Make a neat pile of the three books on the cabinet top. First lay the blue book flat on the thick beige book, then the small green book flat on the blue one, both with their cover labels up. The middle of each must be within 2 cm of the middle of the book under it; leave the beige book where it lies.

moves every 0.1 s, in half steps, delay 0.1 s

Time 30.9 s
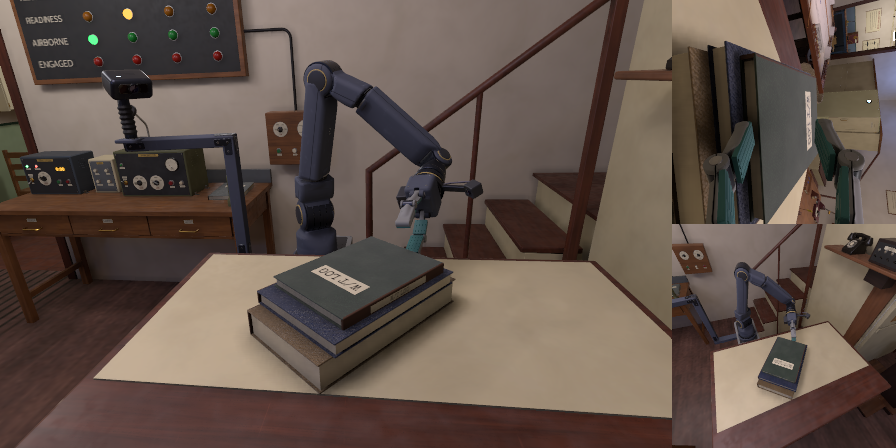C521 R526566405462537415469409474054e491501475

hold
R510494507503500497540
R518484516506500494540
R524464522511498489540
R525448523514498486540
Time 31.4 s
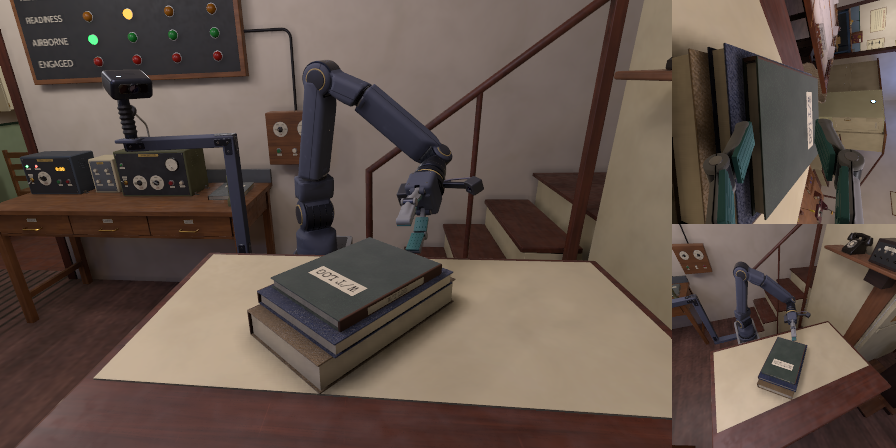C521 R528564407463540416467410472053e490501477

R524440522514500483540
R520442520514500483540
R515452516510500487534
R511468509507500493500
R506484503504500496500
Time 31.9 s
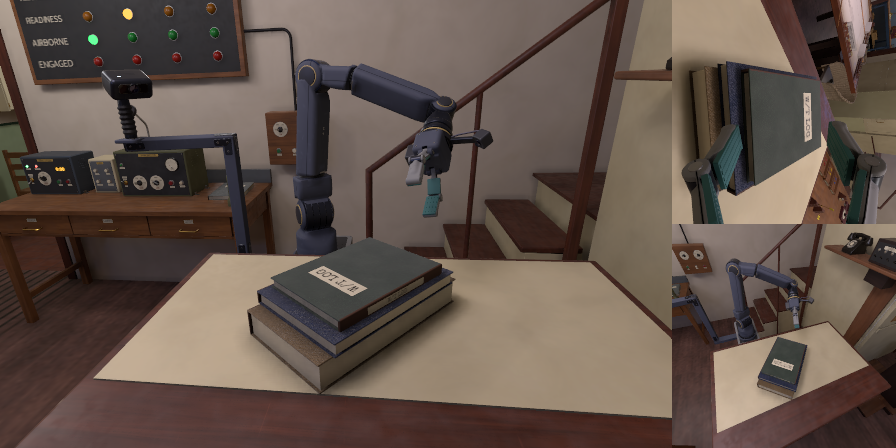C521 R534549412470555422456420460078e485500488

hold
R500500500
hold
hold
hold
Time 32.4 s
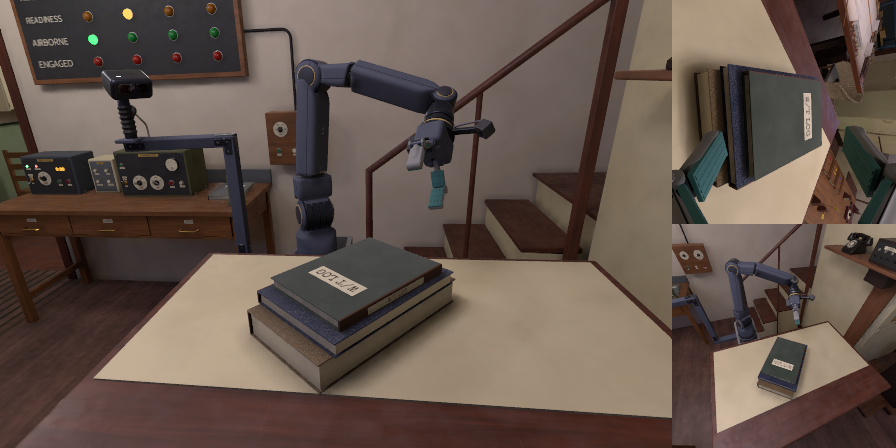C521 R535547413471557423454421459095e485500489

hold
hold
hold
hold
hold
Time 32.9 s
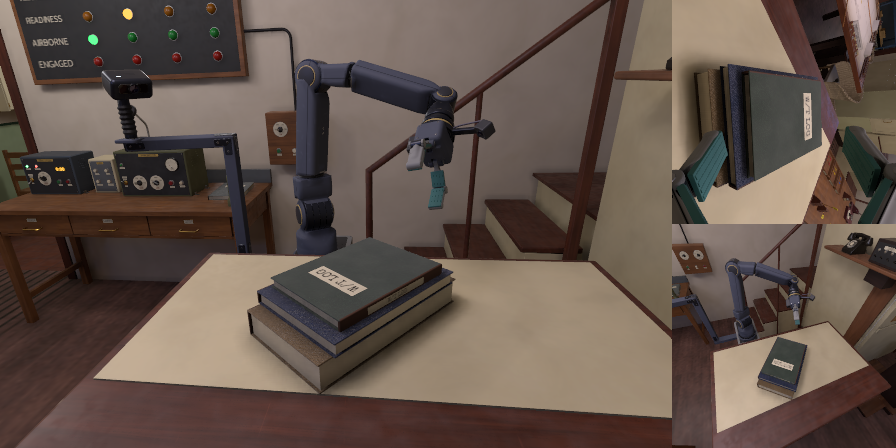C521 R535547413471557423454421459095e485500489

done
